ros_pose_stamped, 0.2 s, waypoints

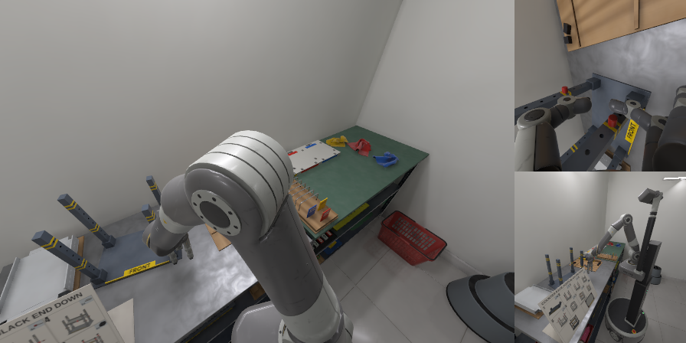R 506 373 154, 62 17 -76, -76 -10 -64, 27, tips 0 -26 157, 30 124 157, 0 24 160, -30 122 159. Base. Camera 23 138 806, 75 -17 -64, -22 -97 0
pose: {position: {x: 0.5057, y: 0.3733, z: 0.1537}, orientation: {x: -0.717, y: 0.606, z: -0.195, w: 0.283}}
gripper: {position: 0.0265}
thumb: {thumb_x: 0.0000, thumb_y: -0.0260, thumb_z: 0.1575}
index: {index_x: 0.0303, index_y: 0.1245, index_z: 0.1571}
middle: {middle_x: 0.0000, middle_y: 0.0238, middle_z: 0.1597}
ring: {ring_x: -0.0303, ring_y: 0.1222, ring_z: 0.1593}
base: {forward: 0.0000, left: 0.0000, turn_left: 0.000}

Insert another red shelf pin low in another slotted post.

pose: {position: {x: 0.5065, y: 0.3723, z: 0.1545}, orientation: {x: -0.716, y: 0.607, z: -0.195, w: 0.283}}
gripper: {position: 0.0269}
thumb: {thumb_x: 0.0000, thumb_y: -0.0258, thumb_z: 0.1575}
index: {index_x: 0.0303, index_y: 0.1246, index_z: 0.1570}
middle: {middle_x: 0.0000, middle_y: 0.0241, middle_z: 0.1598}
ring: {ring_x: -0.0303, ring_y: 0.1258, ring_z: 0.1557}
base: {forward: 0.0002, left: 0.0000, turn_left: 0.000}
